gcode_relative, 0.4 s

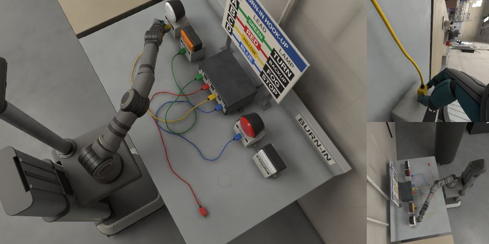R 594 447 52, 70 6 -71, -8 100 0, 7, tips 15 26 104, 14 54 106, 5 38 52. Base. Camera 241 -358 1255, 15 28 -95, 87 -49 0

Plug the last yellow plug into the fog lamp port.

G91 G1 X-6.2 Y1.4 Z0.0 A0.2 B0.4 C-0.6 S0.0
